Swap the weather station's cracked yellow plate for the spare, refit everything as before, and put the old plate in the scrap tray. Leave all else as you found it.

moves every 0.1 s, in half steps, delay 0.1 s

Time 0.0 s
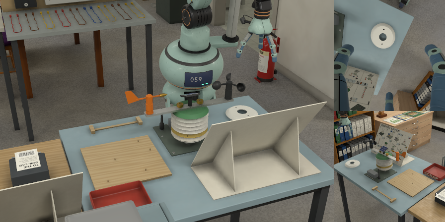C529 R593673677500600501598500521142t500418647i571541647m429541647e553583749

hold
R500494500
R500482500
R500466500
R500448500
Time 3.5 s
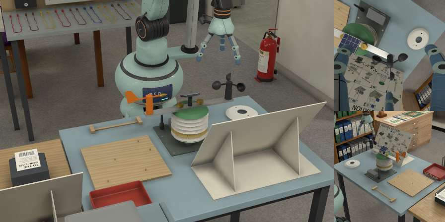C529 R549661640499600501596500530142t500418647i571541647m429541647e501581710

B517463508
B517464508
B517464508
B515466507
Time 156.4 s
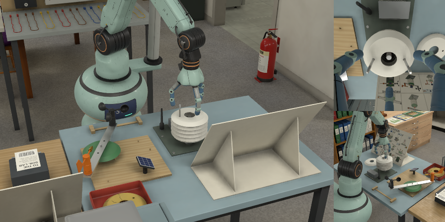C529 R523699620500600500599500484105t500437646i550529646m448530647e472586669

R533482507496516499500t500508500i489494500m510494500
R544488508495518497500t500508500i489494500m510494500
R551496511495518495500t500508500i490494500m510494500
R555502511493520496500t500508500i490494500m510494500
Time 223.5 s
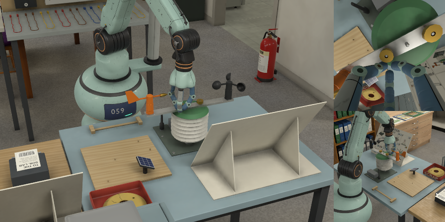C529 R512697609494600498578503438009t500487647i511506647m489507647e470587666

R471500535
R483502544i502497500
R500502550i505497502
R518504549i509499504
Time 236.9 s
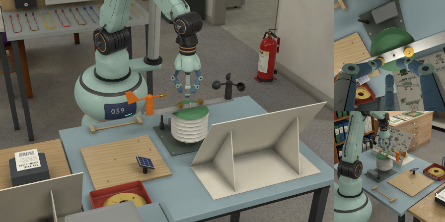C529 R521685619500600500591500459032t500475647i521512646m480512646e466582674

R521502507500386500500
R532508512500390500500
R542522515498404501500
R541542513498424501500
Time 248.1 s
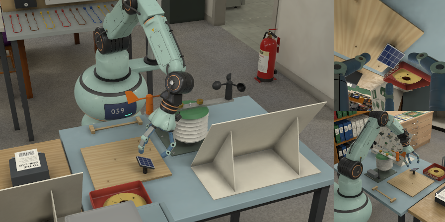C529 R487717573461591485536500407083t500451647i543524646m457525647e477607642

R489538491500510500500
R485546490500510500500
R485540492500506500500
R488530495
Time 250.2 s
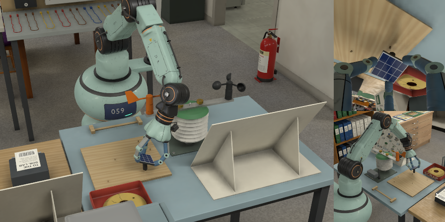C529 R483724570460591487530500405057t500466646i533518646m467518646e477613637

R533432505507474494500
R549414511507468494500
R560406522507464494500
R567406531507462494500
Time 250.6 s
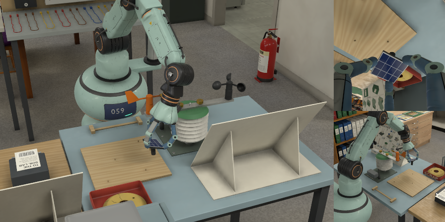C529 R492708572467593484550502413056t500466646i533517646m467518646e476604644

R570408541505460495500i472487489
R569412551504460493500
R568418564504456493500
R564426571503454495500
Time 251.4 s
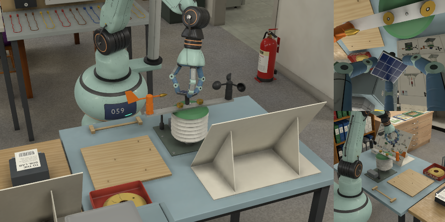C529 R520675601491595471595499468056t500466646i533518646m467518646e468583672

R516508587491434498500
R505528576487432499500
R495538549487440499500
R490536524490452501500
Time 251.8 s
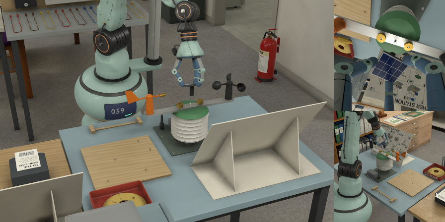C529 R523678619508592463598498517056t500466646i533518646m467518646e458577685

R492532508492470502500t500517494m529488489
R497524503496486501500
R500512500
hold
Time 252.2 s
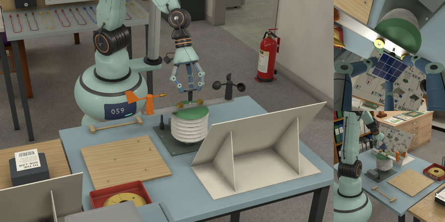C529 R522684620515591461593500537056t500466646i533518646m467518646e456576687

hold
R500500500
R500504500501500498500
R498506499
R498508499499500498500
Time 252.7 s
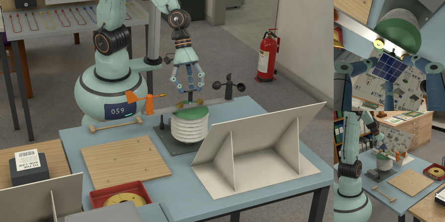C529 R522685620516591461593499536056t500466646i533518646m467518646e456576686

R498508501499500498500
R500508500i470488488m529489489
R500510500
R500510500
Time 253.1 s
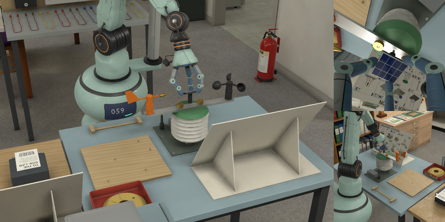C529 R522686620517591461593498536056t500466645i533518646m467519646e456576686

R500500500
hold
R500496500
hold
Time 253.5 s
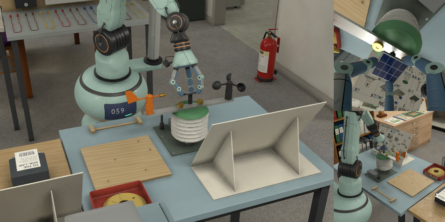C529 R522687620517591461593498536056t500467645i533519646m467519646e457577686

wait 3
Rt500516495i470488488m530489488
R501498498
hold
R499504498
R500510500
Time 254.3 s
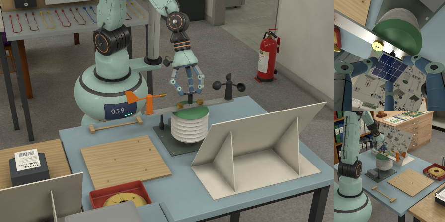C529 R522687620517591461593498536056t500467645i533519646m467519646e457577686

R500500500
hold
hold
Ri470489488
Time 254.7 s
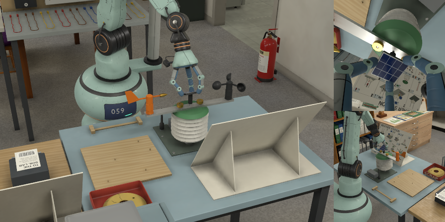C529 R522687620517591461593498536056t500467645i533519646m468519646e457577686

hold
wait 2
R500498500
R498496501
R498500501
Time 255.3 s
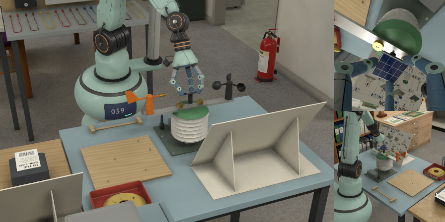C529 R522687620517591461593498536056t500467645i533519646m468519646e457577686

R499506502
R501510502t500515495i469489488m530488488
R500512500
R500508500
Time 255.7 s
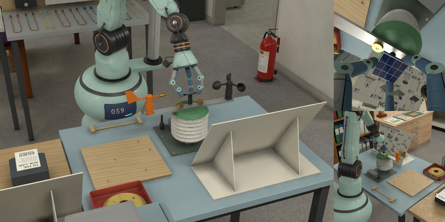C529 R522688620517591461593498536056t500467645i533519646m468519646e457577686

R500504500
hold
hold
hold
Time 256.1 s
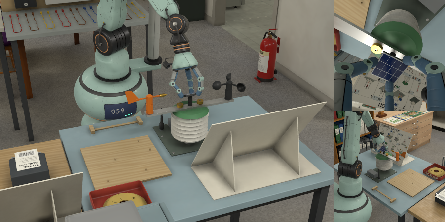C529 R522689620517591461593498536056t500467645i533519646m468519646e457577685

R500504500
R500508500
R500510500t500514496i469490488m529489489
R500514500i468489487
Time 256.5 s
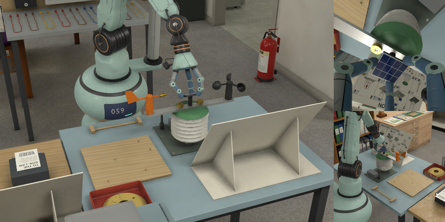C529 R522689620517590461593498537056t500467645i533519646m467520646e458577685

R500518500
R500520500
R499520498t500517494i475484490m528484489
hold
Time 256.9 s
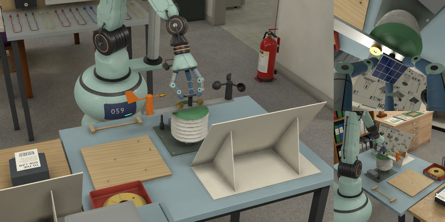C529 R522690621518590461593498537056t500468645i530520645m465520646e458577684

hold
Ri476488491
R502512499
hold
Ri475490491
R502508499
R502504499
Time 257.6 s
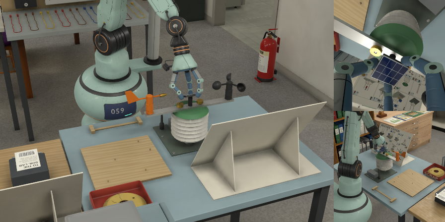C529 R522691620517590461593498537054t500469645i530516645m464517646e458577684

R502500499m530488489
R502496499
R502496499
Ri473490489
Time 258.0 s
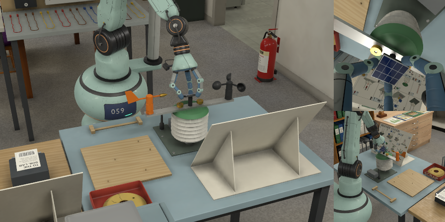C529 R522690620517591461593498537054t500469645i531517645m465517646e458577684

hold
hold
hold
R500500500i472491489
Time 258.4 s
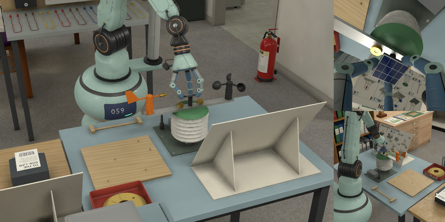C529 R522690620517591461593498536054t500469645i531517646m466517646e458577684

hold
hold
hold
Rt500512496i478491492m524490493
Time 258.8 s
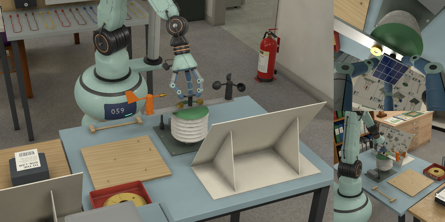C529 R522690620517591461593498536054t500469645i531517646m466517646e458577684

Rt500505499i491497498m509496498
Rt500499500i501500500m499500500
Rt500497500i502502500m498501500
Rt500495500i504502500m496502500
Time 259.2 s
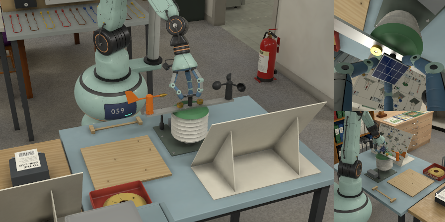C529 R522690620517591461593498536057t500468645i533517646m464518646e458577684

Rt500481501i513509500m487509500
Rt500479501i517511500m485511500
Ri512508500m492507500
Ri505503500
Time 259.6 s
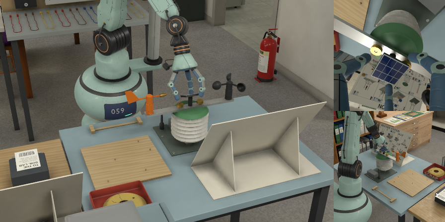C529 R522690620517591461593498536090t500449646i546526646m452527646e458577684

hold
R500498500
R498486507
R496466514
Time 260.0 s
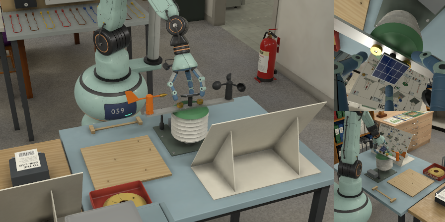C529 R522690620517591461593498536095t500445646i548527646m452528646e458577685

R489436526
R485406535
R482394540
R484396538
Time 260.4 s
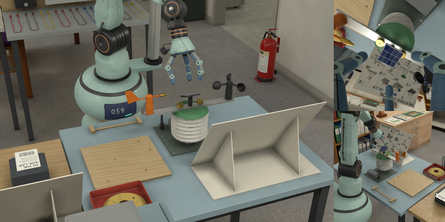C529 R519674627517590461593498536095t500445646i548527646m452528646e448574693

R487418529
R492448517
R498476507
R501492502
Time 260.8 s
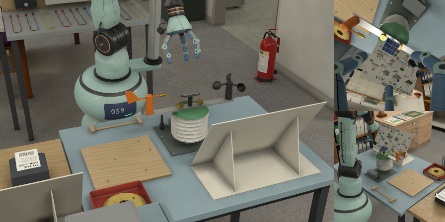C529 R517658632517590461593498536095t500445646i548527646m452528646e437574700

hold
R500500500
hold
hold
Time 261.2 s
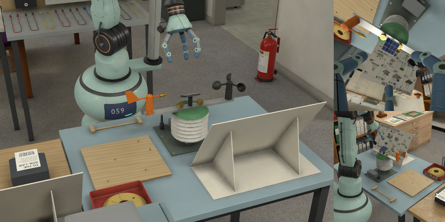C529 R517658632517591461593498536095t500445646i548527646m452528646e436574701

hold
hold
hold
hold
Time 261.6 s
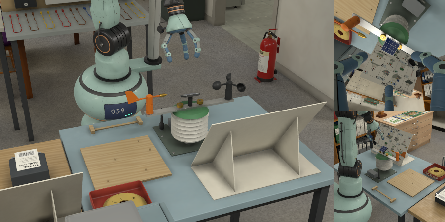C529 R517658632517591461593498536095t500445646i548527646m452528646e436574701

done
